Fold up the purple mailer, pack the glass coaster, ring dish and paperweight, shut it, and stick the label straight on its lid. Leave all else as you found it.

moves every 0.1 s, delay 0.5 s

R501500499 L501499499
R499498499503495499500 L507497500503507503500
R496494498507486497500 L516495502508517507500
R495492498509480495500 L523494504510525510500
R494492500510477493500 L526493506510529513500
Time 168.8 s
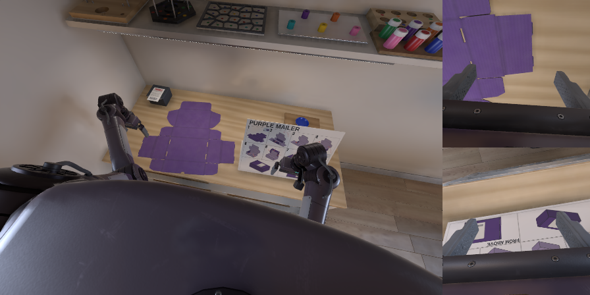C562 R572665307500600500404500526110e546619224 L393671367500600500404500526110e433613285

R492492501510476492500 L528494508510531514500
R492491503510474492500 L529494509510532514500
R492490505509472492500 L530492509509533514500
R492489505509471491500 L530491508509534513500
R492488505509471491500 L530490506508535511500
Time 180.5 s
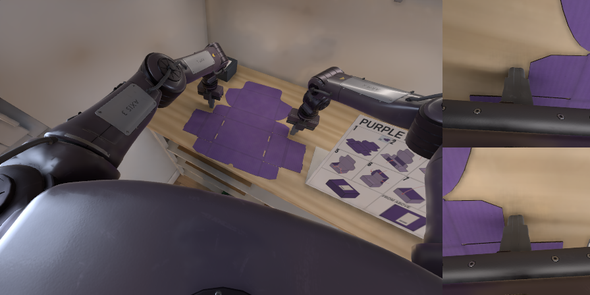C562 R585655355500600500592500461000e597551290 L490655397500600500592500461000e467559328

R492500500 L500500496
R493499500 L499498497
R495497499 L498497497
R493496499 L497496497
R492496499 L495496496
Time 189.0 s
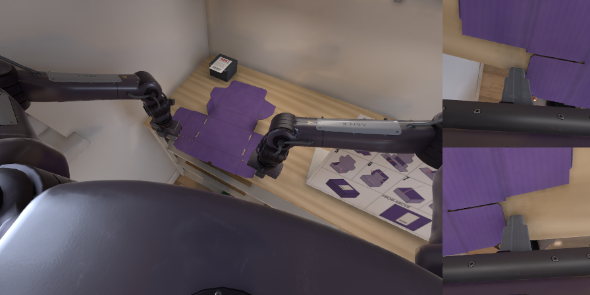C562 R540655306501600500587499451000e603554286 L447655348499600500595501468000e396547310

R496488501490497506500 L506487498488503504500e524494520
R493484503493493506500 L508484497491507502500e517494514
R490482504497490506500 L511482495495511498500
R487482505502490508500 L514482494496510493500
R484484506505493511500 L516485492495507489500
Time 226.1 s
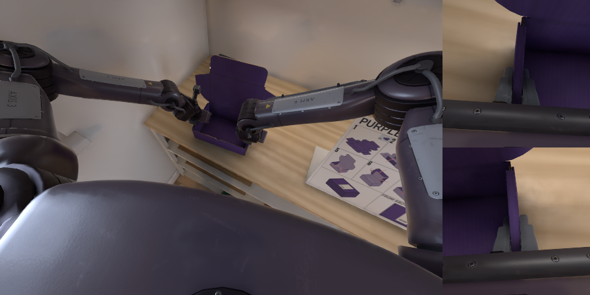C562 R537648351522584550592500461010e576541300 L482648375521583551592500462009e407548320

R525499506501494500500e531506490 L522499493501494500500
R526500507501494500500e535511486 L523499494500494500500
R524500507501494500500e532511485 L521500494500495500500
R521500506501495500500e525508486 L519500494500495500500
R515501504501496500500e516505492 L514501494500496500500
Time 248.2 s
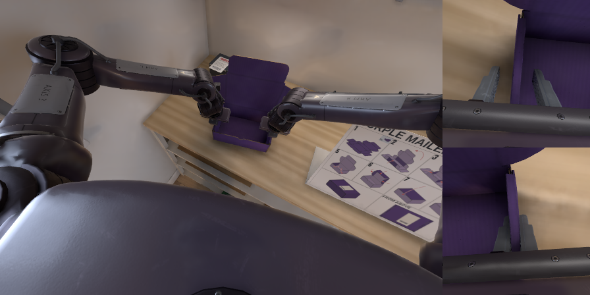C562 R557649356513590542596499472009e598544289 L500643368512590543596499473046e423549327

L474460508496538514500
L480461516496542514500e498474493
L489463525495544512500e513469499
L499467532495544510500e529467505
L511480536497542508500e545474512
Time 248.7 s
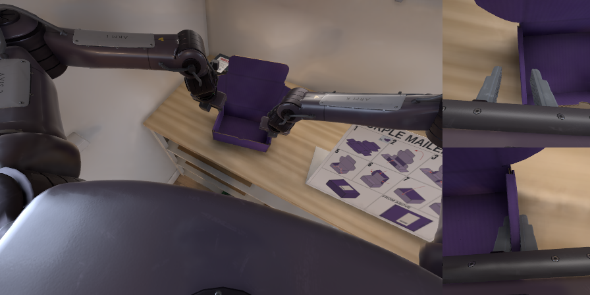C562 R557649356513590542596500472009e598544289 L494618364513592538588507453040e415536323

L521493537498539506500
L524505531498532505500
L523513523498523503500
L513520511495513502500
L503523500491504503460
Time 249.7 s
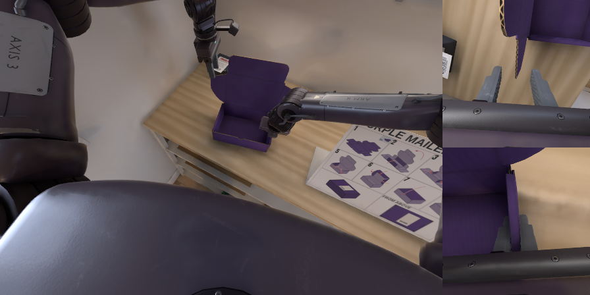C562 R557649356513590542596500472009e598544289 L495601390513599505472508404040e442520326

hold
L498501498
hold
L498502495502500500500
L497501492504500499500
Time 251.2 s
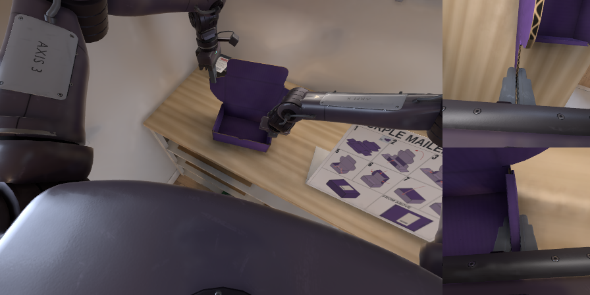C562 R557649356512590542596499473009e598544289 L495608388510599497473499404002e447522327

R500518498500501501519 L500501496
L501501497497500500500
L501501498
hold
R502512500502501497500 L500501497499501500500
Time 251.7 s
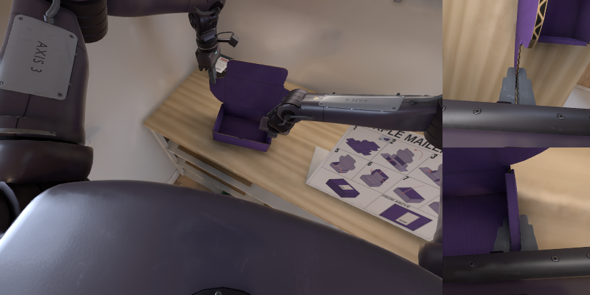C562 R557650357512590543596500473009e598545290 L495608387510599497473499404002e447522328

R503510500501502489500
R503508500500504483500
R500509501502503487500
R497512502
L501501498
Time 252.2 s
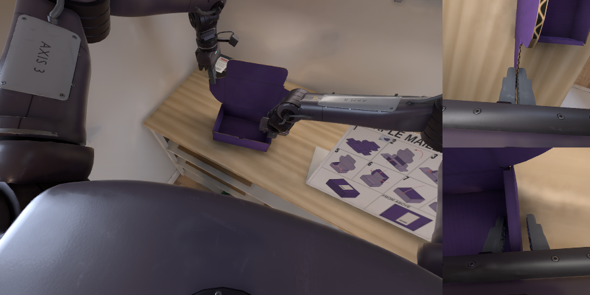C562 R557651357510591540596501473028e598546290 L494608387509599494473497404002e448522328

hold
hold
R499506501
R499501500504502497506
R499496500
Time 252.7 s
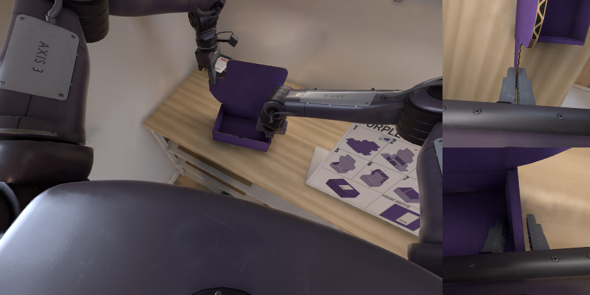C562 R558652356525590535595484472028e590546295 L494608387509599495473497404002e447522328

R499491500504501498512
R500489500
R501490499
R500494499
hold
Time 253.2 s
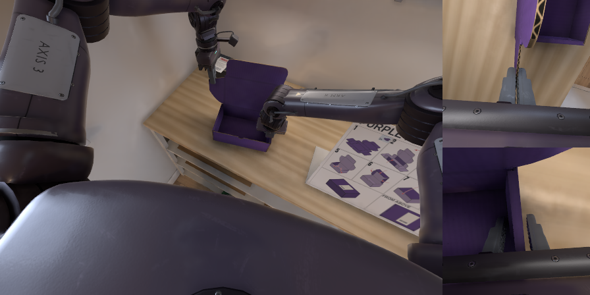C562 R558651356525590535595484472028e589546294 L494608387509599494473497404002e447522328

R500499499
hold
hold
hold
L500501498499500500538
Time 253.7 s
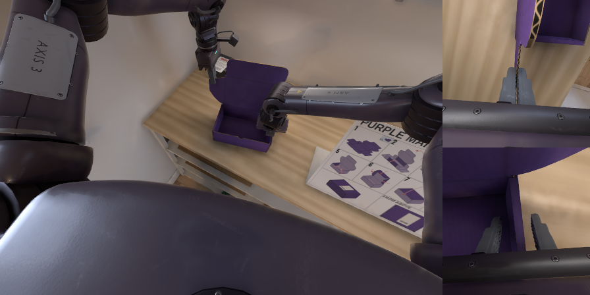C562 R558647356527589537594484471040e590544294 L494608386509599494473497404002e447521327

hold
L500501498
L500498498500500500500
L498488499
L494476498500499500500
L485472488500495500500
L476476477499489500500
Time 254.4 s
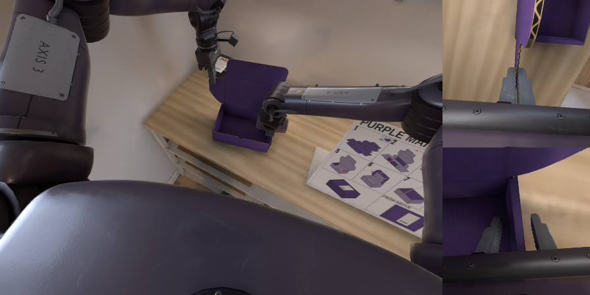C562 R558647356527589538594483471040e590544294 L494608386509599494473496404002e447521327

L474495468498478501500
L478513464498469502500
L486523467498465502500e466512495
L494524472498464501500e477513497
L499520478498466501500e485514499
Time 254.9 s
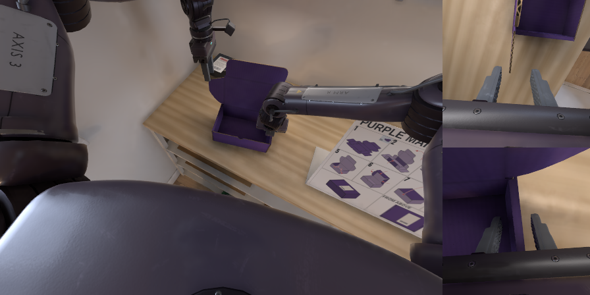C562 R558647356527589537594484471040e589544293 L489599383509599494478496402040e443517325

L499513485498472501500
L499506492499484500500
hold
L501499498500499500500
hold
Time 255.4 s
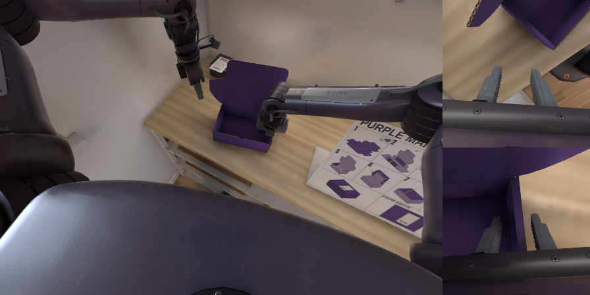C562 R558647356527589538594483471040e590544294 L481607367510599497538493408040e421520321

hold
L500499499
hold
R499493496
R498481492e502487498
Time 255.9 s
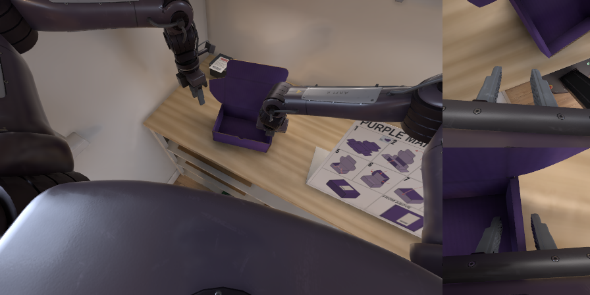C562 R558647356527589538594483471040e590544294 L481610364510599497557492418040e417523320

R497467488
R495457483
R499456477497503504500
R506461470492508510500e523474481
R513471466488513515536e527476476
R518482465484516517500e530489474
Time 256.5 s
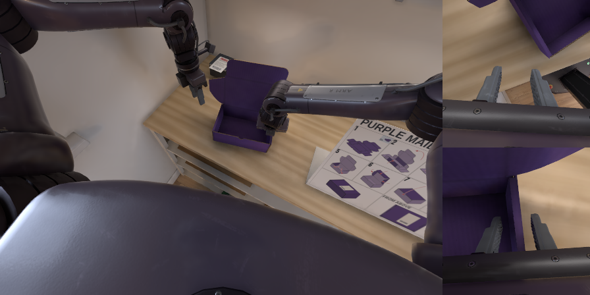C562 R558643354527589538594484471040e591541293 L481610364510599497556492418040e417523320

R518491469482517517500e523493478
R513495477483516515500e514497486
R507496486488511510500e508502493
R503498493494505504500e502502499
Re498500502
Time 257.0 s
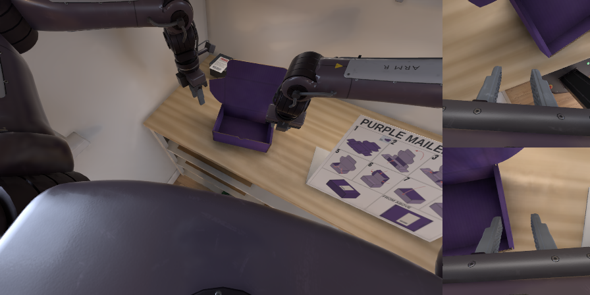C562 R559623341519595526592493462040e602527284 L481610364510599497556492418040e417523321

hold
hold
hold
hold
B499497504
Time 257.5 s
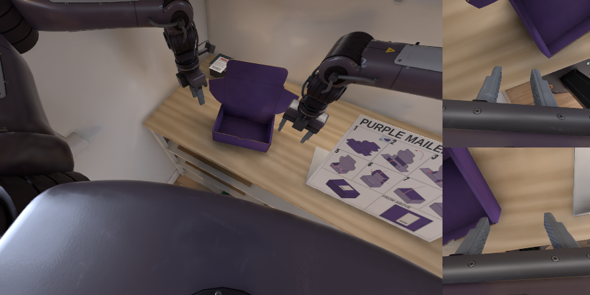C562 R565620331500600500582500442076e609526276 L481610364510599497556492418040e417523321

B497489514
B494477529
B491466543
B489456554
B488449562
R501500499 B488445568
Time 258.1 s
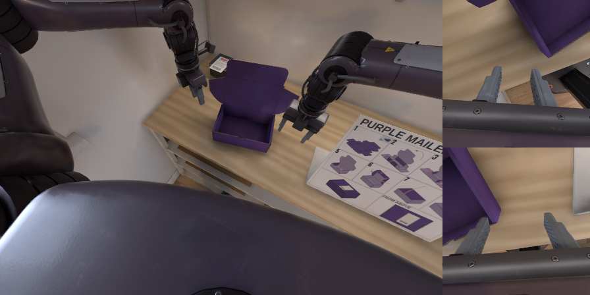C562 R565620331500600500582500442076e609526276 L481610364510599497556492418040e417523320

B488444570
B488446567
B489450562
B491457554
B492467542
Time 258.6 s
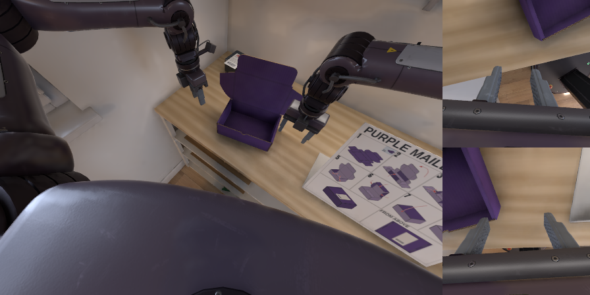C562 R565619331500600500582500442076e610526276 L481609364510599497556492418040e418523321

B494478529
B497489514
R497499500500500500500
hold
hold
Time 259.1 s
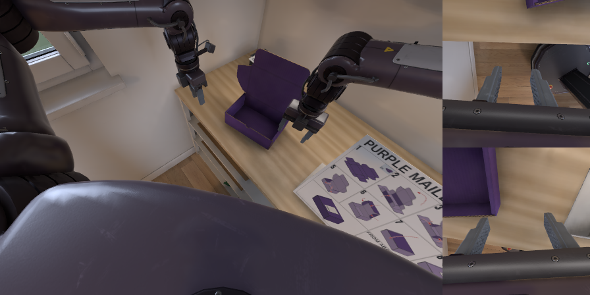C562 R565620331500600500582500442076e608526277 L481610365510599497556492418040e417523321

hold
hold
hold
hold
hold
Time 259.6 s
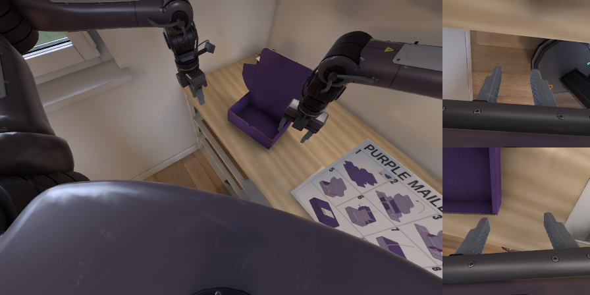C562 R565620331500600500582500442076e609526277 L481610364510599497556492418040e417523321

hold
R511504490500510500500
R525508484500520500500
R541510491500520500500
R553510503500515500500
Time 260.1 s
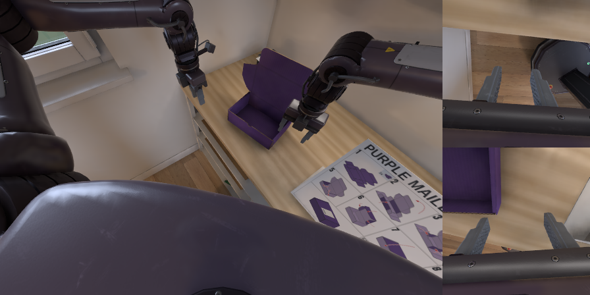C562 R565620331500600500582500442076e609526277 L481610364510599497556492418040e417523321

R557509515500509500500
R557507522e500503501
R555505525e495500507
R555504523501500499500
R556505511
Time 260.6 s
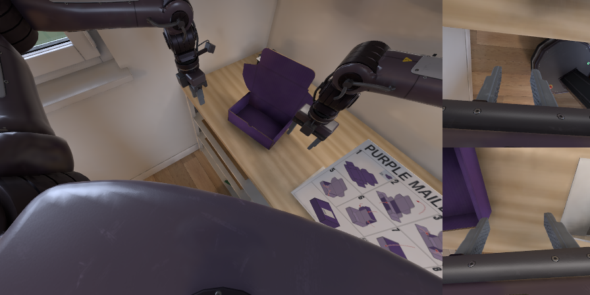C562 R575623327500600500567500426076e616529270 L481610364510599497556492418040e417523321

R557507497
R552508478
R544508462
R537508452
R532507448e520509457
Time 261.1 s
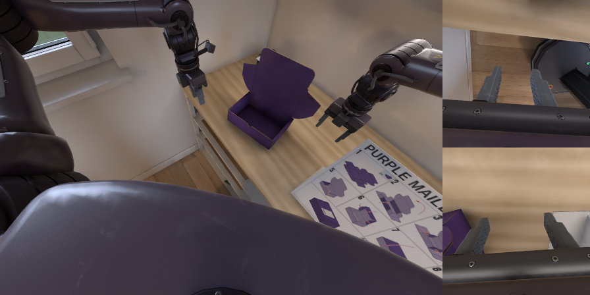C562 R607627339500600500560500420076e617531269 L481610364510599497556492418040e417523320

R529507446
R529507447
R530507447
R529507447
R528505446
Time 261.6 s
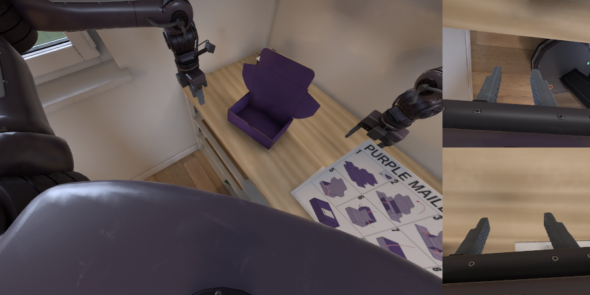C562 R634632325500600500560500420076e625534255 L481610364510599497556492418040e416523320

R527504446
R523503450
R519501457
R514500468
R509500478
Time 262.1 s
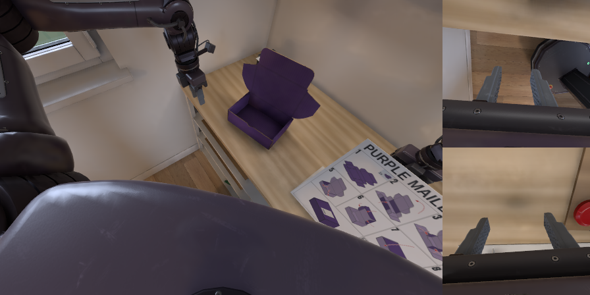C562 R651636296500600500561500420076e631540229 L481610364510599497556492418040e417523321

R504499489
hold
hold
hold
hold
